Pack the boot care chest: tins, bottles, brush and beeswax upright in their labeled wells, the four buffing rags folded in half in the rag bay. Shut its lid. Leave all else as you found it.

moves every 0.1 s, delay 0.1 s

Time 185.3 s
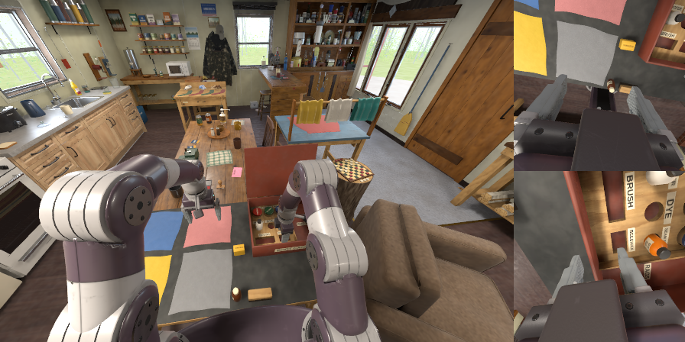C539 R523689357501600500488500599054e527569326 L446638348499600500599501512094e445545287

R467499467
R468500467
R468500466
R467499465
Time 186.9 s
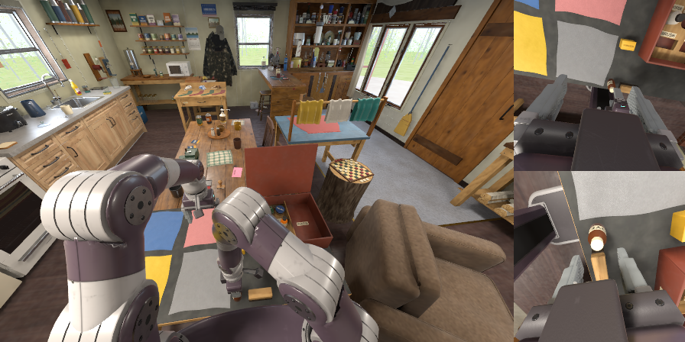C539 R475695310501600500488500599054e487570300 L446638348500600500599500512094e445545288

R500504497
R500501498
hold
hold
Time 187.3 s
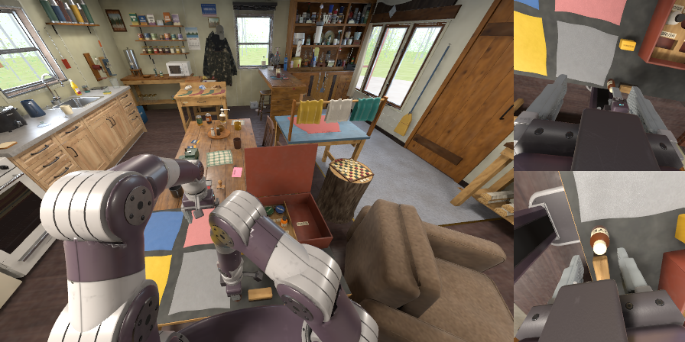C539 R475696309500600500488500599054e486571300 L446638348500600500599500512094e445545288

R501502500
R501505500
R501509499
R500513499
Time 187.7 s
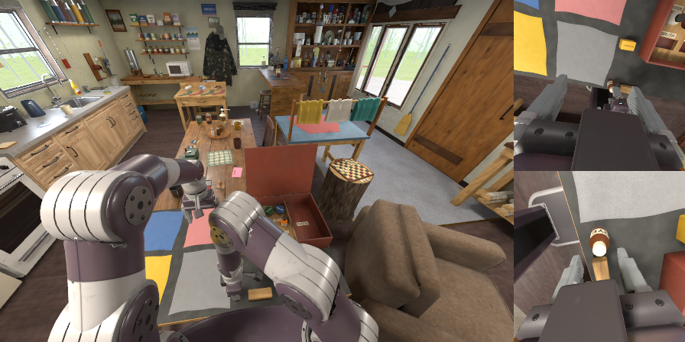C539 R475699309500600500488500599054e485573301 L446638348500600500599500512094e445545288

R500518499
R501522499
R501524500
R501524500501500501500
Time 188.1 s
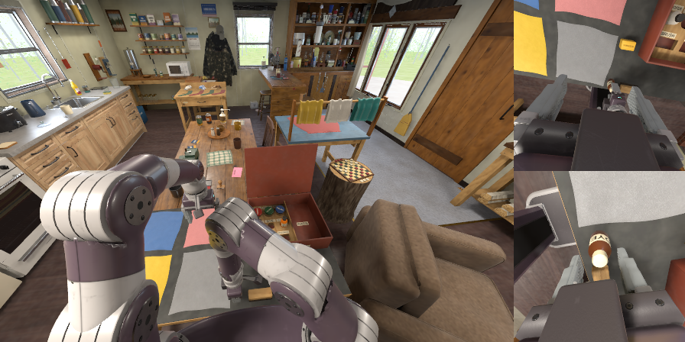C539 R474708309500600500488500599054e481581303 L446638348500600500599500512094e445545288

R501521500
R501516499
R501510499
R500505499
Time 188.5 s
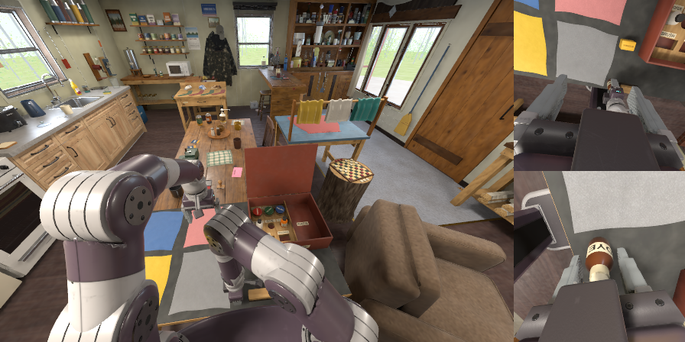C539 R474715309500600500488500599054e479588305 L446638348500600500599500512094e445545288

R501502499
hold
hold
R501499499500500500496
hold
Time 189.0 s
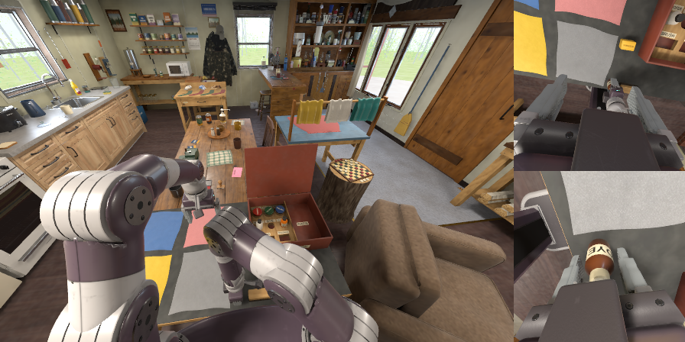C539 R474716309500600500488500599054e479589305 L446638348500600500599500512094e445545288

R500499499500500500496
hold
R501500500500500500496
hold
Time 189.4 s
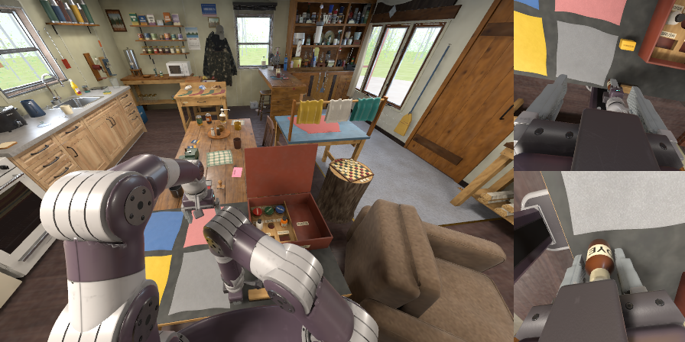C539 R474716309500600500488500599042e479589305 L446638348500600500599500512094e445545288

R501499499500500500496
hold
R501499499500500500496
hold
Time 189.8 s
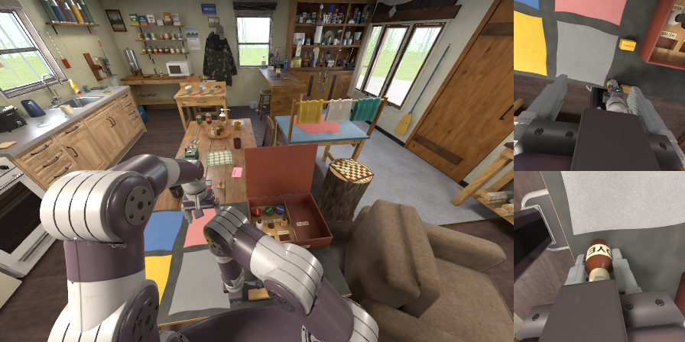C539 R474716309500600500488500599038e479589305 L446638348500600500599500512094e445545288

R501500500500500500496
hold
hold
R500500499
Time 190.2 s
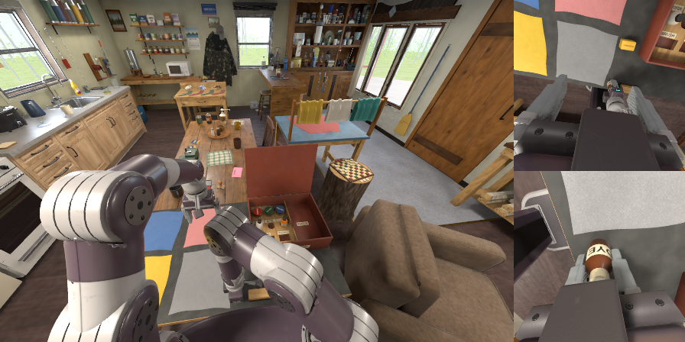C539 R475716309500600500488500599037e479589306 L446638348500600500599500512094e445545288

hold
hold
hold
R500496499
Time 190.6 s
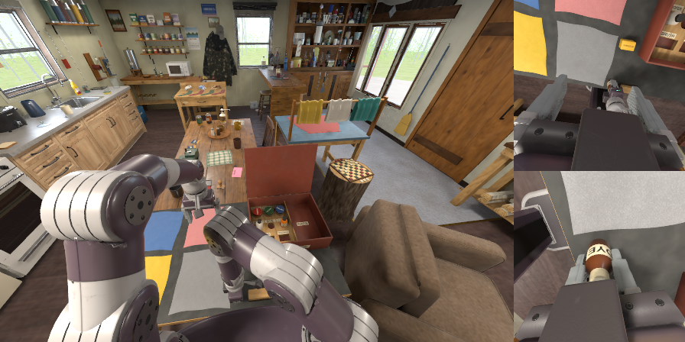C539 R474716309500600500488500599037e479589305 L446638348500600500599500512094e445545288

R500491499
R501484499
R501477499
R501467500
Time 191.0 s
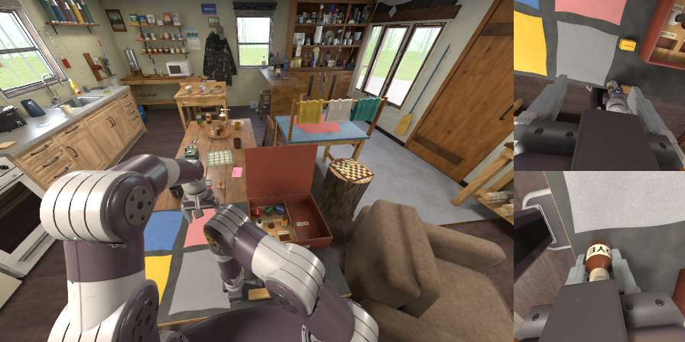C539 R475711309500600500488500599037e481583304 L446638348500600500599500512094e445545288

R500460500
R500457499500500500500
R501458500
R504460506
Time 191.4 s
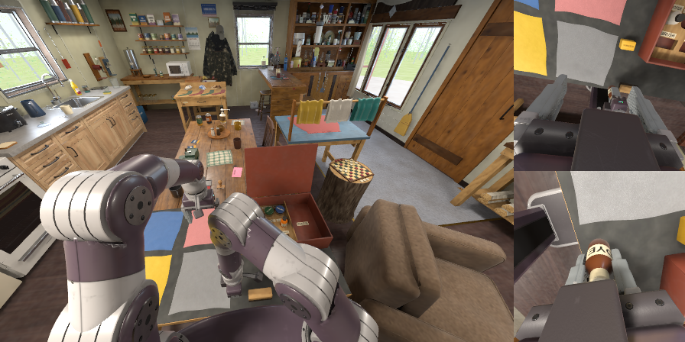C539 R474695309499600500488499599037e488568299 L446638348500600500599500512094e445545288

R508464513
R513475524
R517487532
R519495537
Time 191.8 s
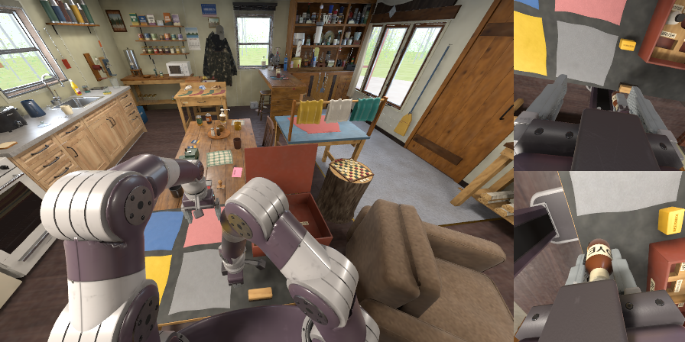C539 R478682317499600500488500599037e498560301 L446638348500600500599500512094e445545288

R520498537
R520500537
R520500537
R520499537
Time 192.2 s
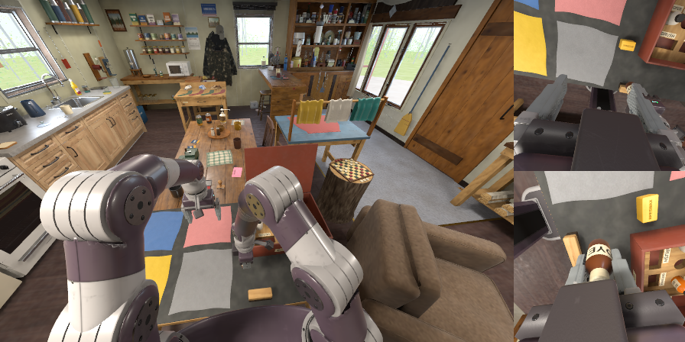C539 R487682332499600500488500599037e505561309 L446638348500600500599500512094e445545288

R520499537
R520500538
R520500539
R520500538
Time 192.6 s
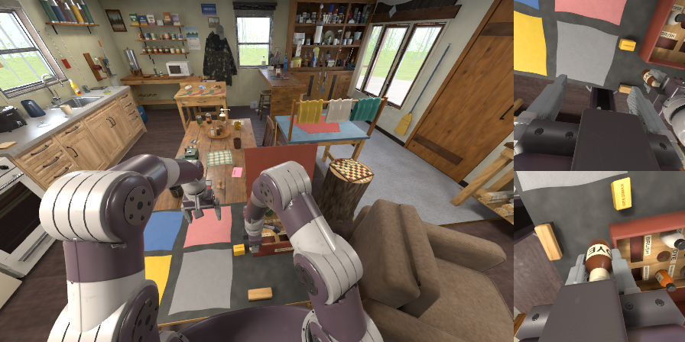C539 R495681348500600500488500599037e512564317 L446638348500600500599500512094e445545288

R520500537501500500500
R520499537
R519499537
R520500538
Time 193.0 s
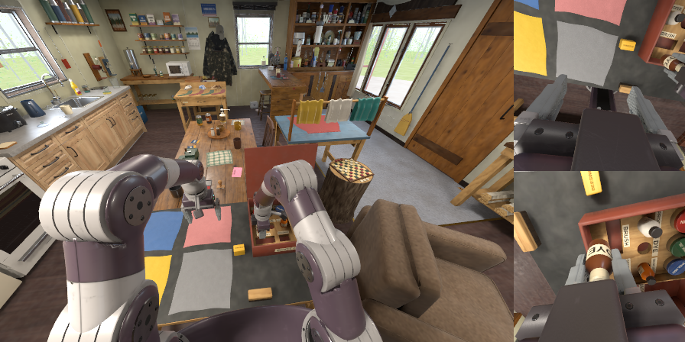C539 R504681364500600500488500599037e518569324 L446638348500600500599500512094e445545287

R520500538
R520500537
R519502536
R517511533
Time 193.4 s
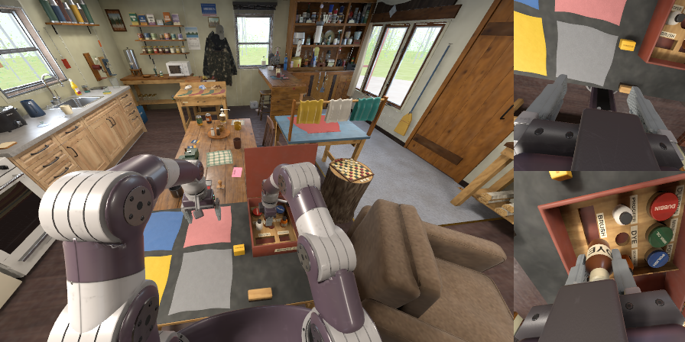C539 R512682379500600500488500599037e523577331 L446638348500600500599500512094e445545287

R515520528
R510524519
R506523511
R503517505
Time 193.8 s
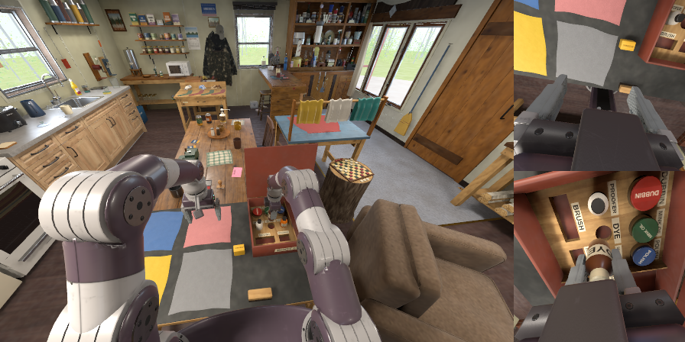C539 R518690390500600500488500599037e525588337 L445638347499600500599501512094e445545287

R502510502
R501504501
R500501500500500501500
R500499499
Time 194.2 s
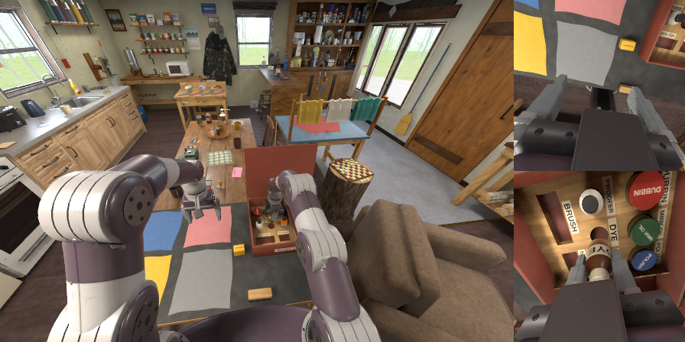C539 R518694391500600500488500599037e526591339 L446638347499600500599501512094e445545287

hold
R500499499
R500501499
R500504499
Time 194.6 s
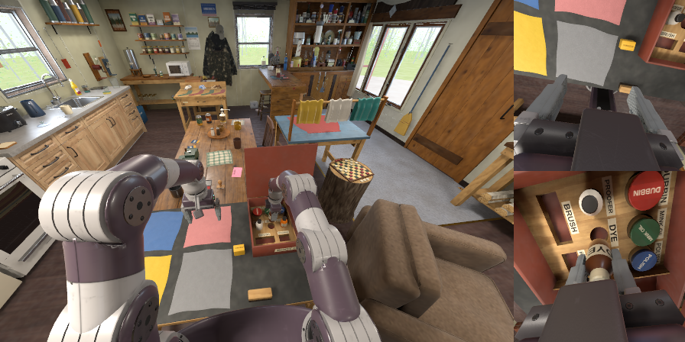C539 R518694391499600500488500599037e526591339 L446638347499600500599501512094e445545287

R500505499
R500505499
R500504499
R500504498500500499500
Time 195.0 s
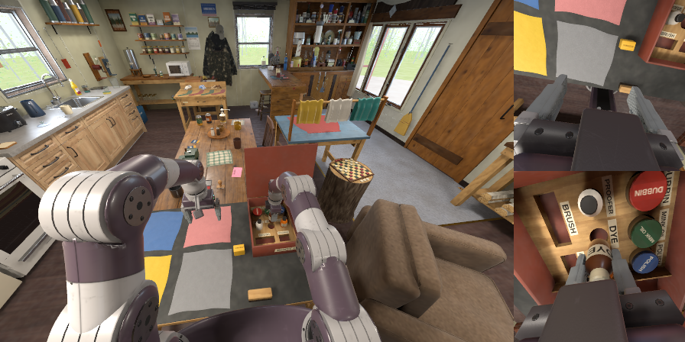C539 R518697391499600500488500599037e526593339 L446638347499600500599501512094e445545287

R500504498
R500505499
R500505499
R500505499
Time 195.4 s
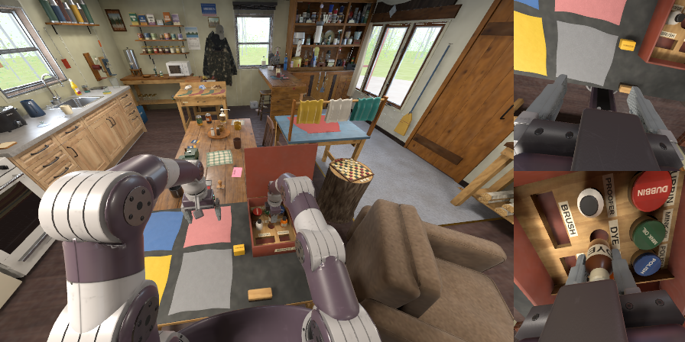C539 R519699391500600500488500599037e525595340 L446638347499600500599500512094e445545287

R500504499
R500504499
R500505499
R501505499
